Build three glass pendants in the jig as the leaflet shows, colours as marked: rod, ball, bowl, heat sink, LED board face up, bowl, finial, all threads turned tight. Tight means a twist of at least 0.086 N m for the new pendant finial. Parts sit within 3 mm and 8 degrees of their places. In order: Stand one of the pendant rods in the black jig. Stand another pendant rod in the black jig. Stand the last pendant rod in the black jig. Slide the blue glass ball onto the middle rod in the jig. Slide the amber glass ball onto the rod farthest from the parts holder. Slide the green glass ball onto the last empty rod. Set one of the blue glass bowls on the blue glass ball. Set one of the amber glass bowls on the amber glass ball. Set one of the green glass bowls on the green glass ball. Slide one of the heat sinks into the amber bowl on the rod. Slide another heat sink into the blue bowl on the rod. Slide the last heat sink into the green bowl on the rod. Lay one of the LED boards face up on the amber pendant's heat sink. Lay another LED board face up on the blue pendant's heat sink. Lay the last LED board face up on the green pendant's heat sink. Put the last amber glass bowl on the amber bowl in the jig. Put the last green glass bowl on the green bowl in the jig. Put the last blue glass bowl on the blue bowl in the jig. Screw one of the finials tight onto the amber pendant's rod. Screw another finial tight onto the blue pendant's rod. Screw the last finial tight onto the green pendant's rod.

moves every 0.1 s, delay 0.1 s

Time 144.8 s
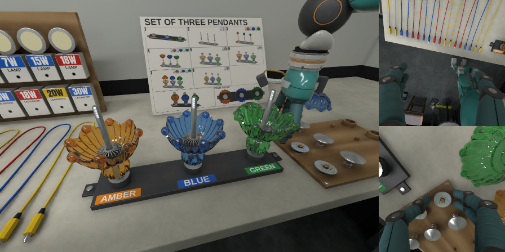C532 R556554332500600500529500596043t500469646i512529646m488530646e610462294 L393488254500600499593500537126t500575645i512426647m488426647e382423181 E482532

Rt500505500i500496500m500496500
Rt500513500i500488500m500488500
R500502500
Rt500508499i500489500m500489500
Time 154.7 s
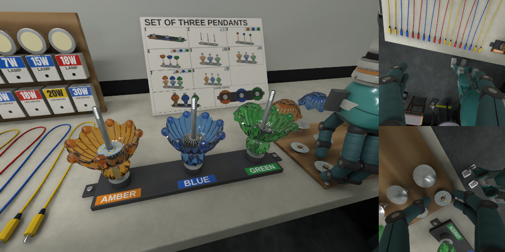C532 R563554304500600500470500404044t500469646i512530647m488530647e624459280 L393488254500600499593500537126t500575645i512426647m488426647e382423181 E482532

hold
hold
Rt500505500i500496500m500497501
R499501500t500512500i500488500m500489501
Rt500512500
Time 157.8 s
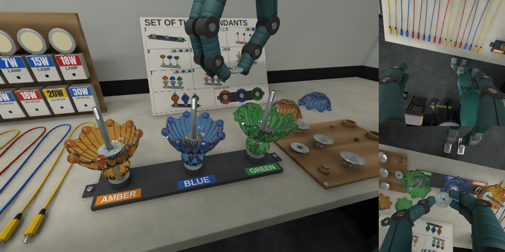C532 R510510304501600500409501459025t500479645i512521647m488522647e587449305 L393488254500600499593500537126t500575645i512426647m488426647e382423181 E482532

R476516500500512501500
R491519500
R499513500
R500505500500500500500
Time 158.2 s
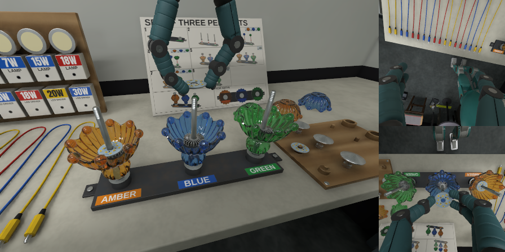C532 R501516304500600500404500473025t500479645i512521647m488522647e576452308 L393488254500600499593500537126t500575645i512426647m488426647e382423181 E482532

hold
R500500500
hold
R501504499
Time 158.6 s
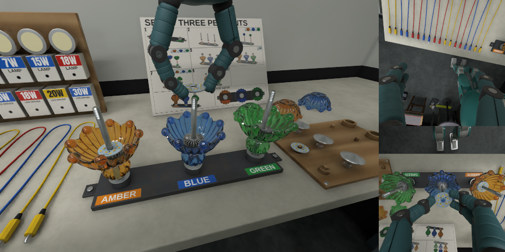C532 R501516305500600500404500473025t500479645i512521647m488522647e575452308 L393488254500600499593500537126t500575645i512426647m488426647e382423181 E482532

R501509499
R501509499
R500505500
R500504500
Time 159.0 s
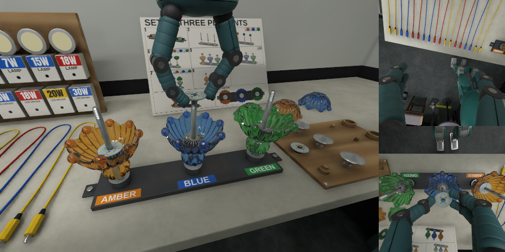C532 R502519304500600500404500473025t500479645i512521647m488522647e576454309 L393488254500600499593500537126t500575645i512426647m488426647e382423181 E482532

R500507500
R500512500
R500517500
R500523500
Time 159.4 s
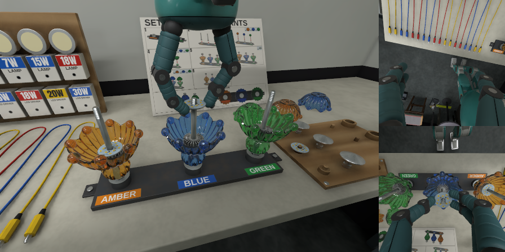C532 R501523304500600500404500473025t500479645i512521647m488522647e575456309 L393488254500600499593500537126t500575645i512426647m488426647e382423181 E482532

R500527500e498511502
R500521500
R500513500
R500506500t500508498i500492497
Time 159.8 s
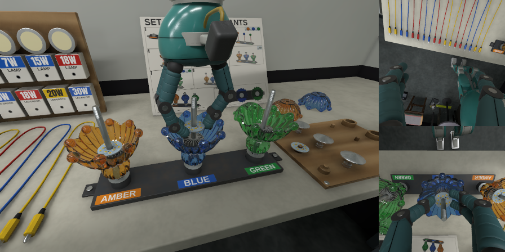C532 R501532304500600500404500473025t500479645i512521647m488522647e574460310 L393488254500600499593500537126t500575645i512426647m488426647e382423181 E482532

hold
hold
hold
Rt500505498i500497499m500497499
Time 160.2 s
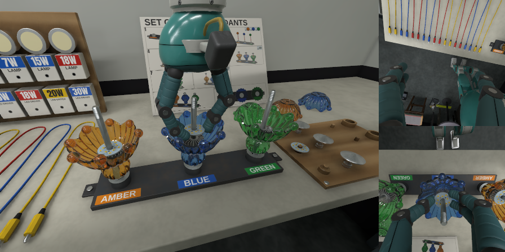C532 R501533304500600500404500473025t500479645i512520646m488522647e574461310 L393488254500600499593500537126t500575645i512426647m488426647e382423181 E482532

R500499500t500501500i500500501m500501500
R500497500t500499500i500502500m500502500
R500495501t500497500i500503500m500503500
R500496500t500496500i500503500m500504500
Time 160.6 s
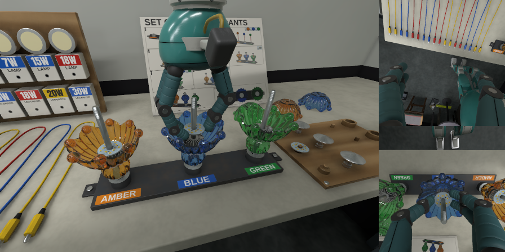C532 R501533304500600500404500473028t500478646i512522647m488524647e574461310 L393488254500600499593500537126t500575645i512426647m488426647e382423181 E482532

Ri500503500
Rt500497500m500501500
Ri500502500
R500498501t500496500i500504500m500502500
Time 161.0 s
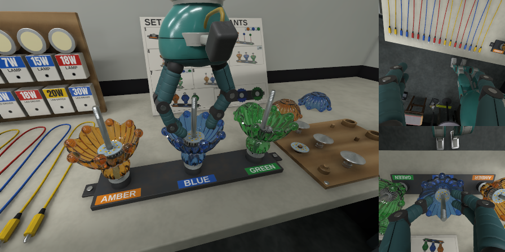C532 R502532304500600500404500473035t500474646i512525646m488527647e575460310 L393488254500600499593500537126t500575645i512426647m488426647e382423181 E482532

R500490501t500496500i500504500m500503500
R502478501500499500500t500496500
R510464502500495500500i500502500
R522457506500489500500
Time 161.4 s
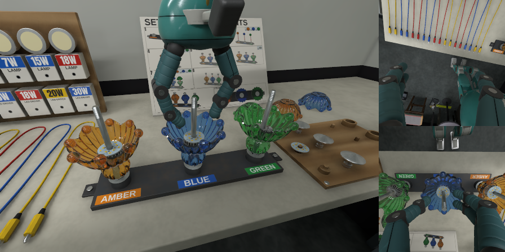C532 R502525305500600500404500472042t500470646i512529647m488529647e575458309 L393488254500600499593500537126t500575645i512426647m488426647e382423181 E482532

R538466510500481500500
R552481513500475500500
R560495514500471500500e557494474
R561503515500469500500e554496470
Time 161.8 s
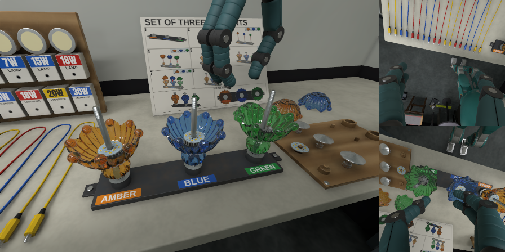C532 R520513309500600500417500445044t500469646i512530647m488530647e591451303 L393488254500600499593500537126t500575645i512426647m488426647e382423181 E482532

R561507515500469500500e549499467
R559509515500470500500e543499466
R553516513500473500500e534499469
R547526511500476500500
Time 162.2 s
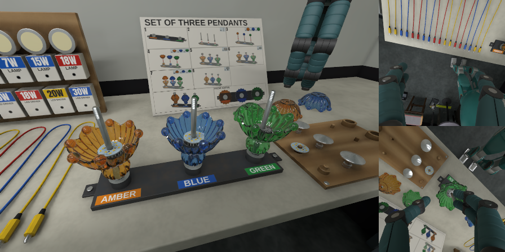C532 R546517315499600500448500414044t500469646i512530647m488530647e613450289 L393488254500600499593500537126t500575645i512426647m488426647e382423181 E482532

R534534508500482500500
R521539505500489499500
R510542503500494499500
R504542501
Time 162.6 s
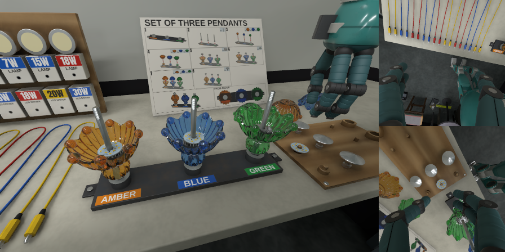C532 R559532318500600500469500405044t500469646i512530647m488530647e621452282 L393488254500600499593500537126t500575645i512426647m488426647e382423181 E482532

R501536500
R501526500
R500513500
hold
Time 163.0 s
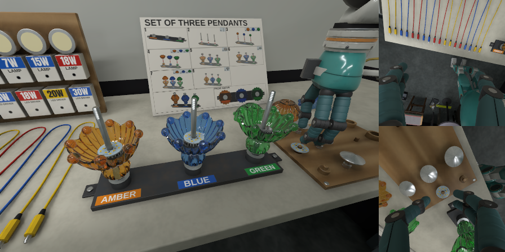C532 R560545319500600500470500405044t500469646i512530647m488530647e620459284 L393488254500600499593500537126t500575645i512426647m488426647e382423181 E482532

hold
hold
R500509500500499500500
R499518500
R499522499
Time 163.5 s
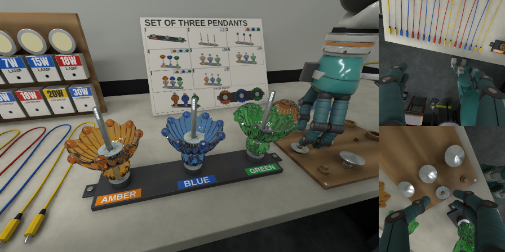C532 R560547319500600500471500404044t500469646i512530647m488530647e620460285 L393488254500600499593500537126t500575645i512426647m488426647e382423181 E482532

R500519500e497505504
R500511500
hold
hold
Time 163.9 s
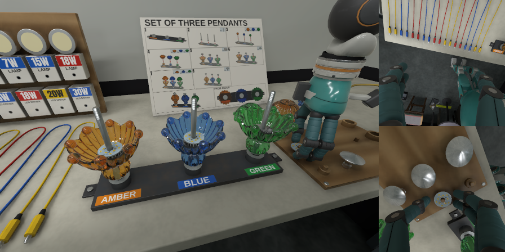C532 R560555319500600500471500404043t500469646i512530647m488530647e618463287 L393488254500600499593500537126t500575645i512426647m488426647e382423181 E482532

hold
Rt500509500i500492500m500491500
R501501499t500512500i500488500m500488500
Rt500512500i500488500m500488500
Rt500503499i500499499m500498499
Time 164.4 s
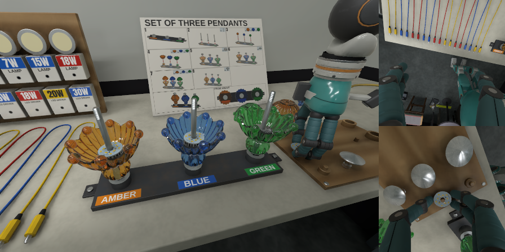C532 R560555318500600500471500404028t500476646i512522647m488522647e618463287 L393488254500600499593500537126t500575645i512426647m488426647e382423181 E482532

Rt500505498i500498499m500498499
Rt500508497i500496498m500495498
Rt500509497i500494498m500494498
Ri500493498m500493498
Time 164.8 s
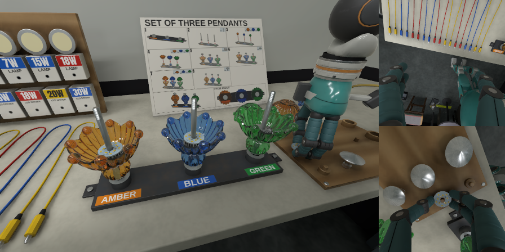C532 R560555318500600500471500404026t500478645i512522646m488521646e618463287 L393488254500600499593500537126t500575645i512426647m488426647e382423181 E482532

hold
hold
R500495500
R500486500
R499472501
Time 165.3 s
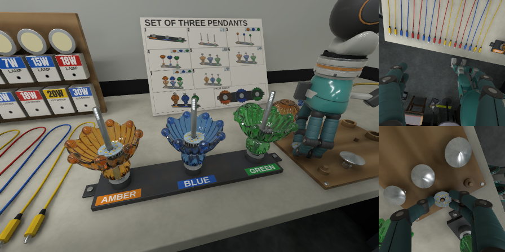C532 R560553318500600500471500404025t500478645i512521646m488520646e618462286 L393488254500600499593500537126t500575645i512426647m488426647e382423181 E482532

R497458500500498500500
R491451499500495500500
R483451497500490500500
R473456494500484500500
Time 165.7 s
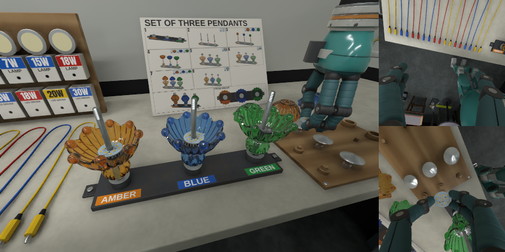C532 R557535318500600500476500403025t500478645i512521646m488520646e620456284 L393488254500600499593500537126t500575645i512426647m488426647e382423181 E482532

R464462492500478500500
R460469491499476500500
R458473491499475500500e473494523
R465481492500479500500
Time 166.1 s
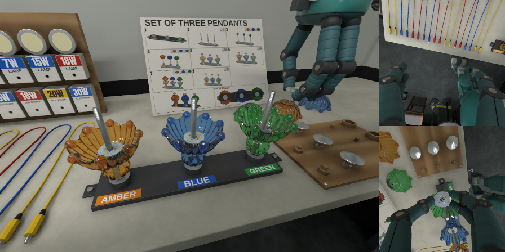C532 R542520314500600500508500400025t500478645i512521646m488520646e613453289 L393488254500600499593500537126t500575645i512426647m488426647e382423181 E482532

R476492494500486500500
R487499497500493501500
R496501499500497501500
R500501500
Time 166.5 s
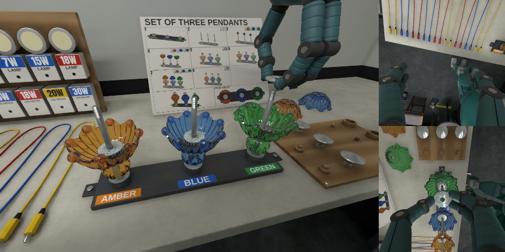C532 R532516312500600500527500404025t500478645i512521646m488520646e605451296 L393488254500600499593500537126t500575645i512426647m488426647e382423181 E482532

hold
hold
R500506501
R500512500
R500513500
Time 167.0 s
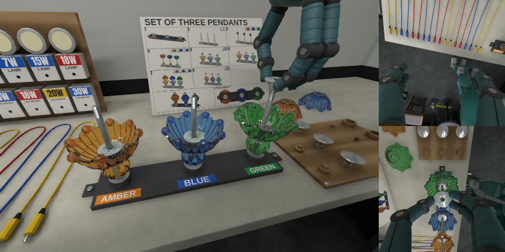C532 R533517312499600500527500404025t500478645i512521646m488520646e605452296 L393488254500600499593500537126t500575645i512426647m488426647e382423181 E482532

R499511500
R499513500
R500517500
R500523500
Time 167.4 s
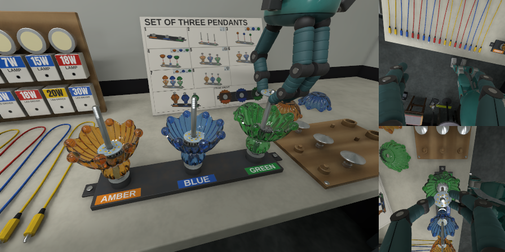C532 R532522312500600500527500404025t500478645i512521646m488520646e605454297 L393488254500600499593500537126t500575645i512426647m488426647e382423181 E482532

R500526500
R501522500
R500513500
R500506499
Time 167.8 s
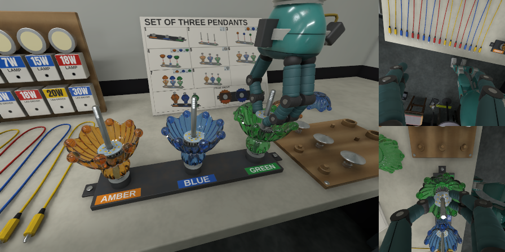C532 R532532312500600500527500404025t500478645i512521646m488520646e604459298 L393488254500600499593500537126t500575645i512426647m488426647e382423181 E482532

hold
hold
hold
Rt500504499i500497499m500497499
R500499501t500501500i500499500m500499500
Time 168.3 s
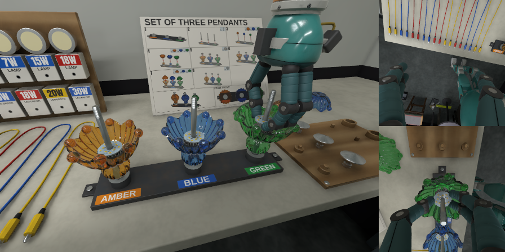C532 R532534312500600500527500404025t500478645i512521646m488520646e604460298 L393488254500600499593500537126t500575645i512426647m488426647e382423181 E482532

R500497501t500498500i500502500m500502500
R500495500t500497500i500503500m500503500
Rt500497500i500504500m500504500
hold
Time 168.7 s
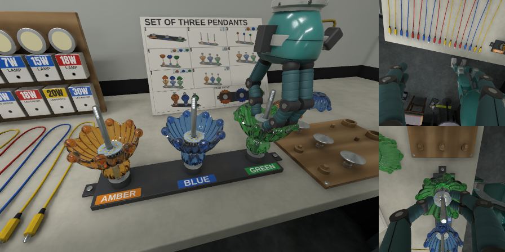C532 R532533312500600500527500404029t500476645i512523646m488522646e604459298 L393488254500600499593500537126t500575645i512426647m488426647e382423181 E482532

Rt500498500m500503500
hold
R500498500t500496500i500503500m500504500
R500490500t500488500i500512500m500512500
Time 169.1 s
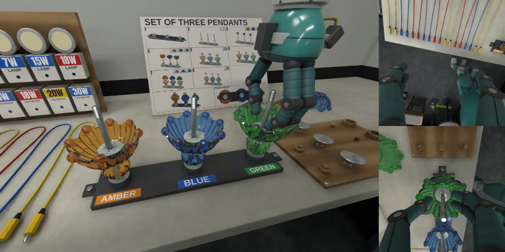C532 R532532312500600500527500404035t500473645i512526646m488525646e604459298 L393488254500600499593500537126t500575645i512426647m488426647e382423181 E482532

R501479501500501500500t500480500i500520500m500520500
R505467507500508500500t500475500i500526500m500525500e504481494
R510460513500516499500t500474500i500527500m500528500
R515469519500525499500t500480500i500522500m500522500
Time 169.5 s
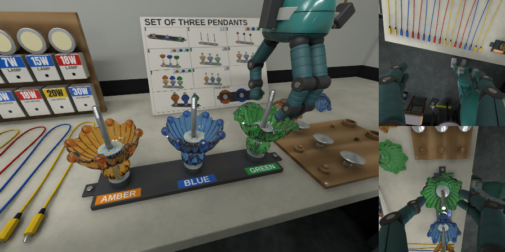C532 R533524313499600500522501402071t500455646i512544647m488543647e606455296 L393488254500600499593500537126t500575645i512426647m488426647e382423181 E482532

R519485524499532500500t500487500
R521498527500535500500t500492499m500506499
R522505527500535499500
R521508526500535499500t500498500
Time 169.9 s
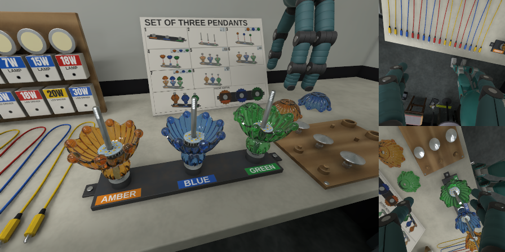C532 R541515323500600500478500402113t500434646i512565647m488565647e609451293 L393488254500600499593500537126t500575645i512426647m488426647e382423181 E482532

R521509526500535500500t500499500e504500497
R521509526501534500500t500501500
R521509527501534500500t500501500
R522510526500535499500
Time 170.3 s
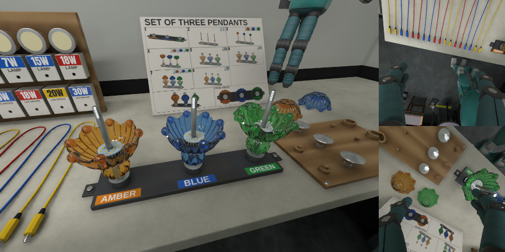C532 R550519334500600500433500426116t500432645i512565647m488566646e611452292 L393488254500600499593500537126t500575645i512426647m488426647e382423181 E482532

R522510526500535499500
R520509526501535500500
R520509526501535500500
R521510527500535500500e494503505
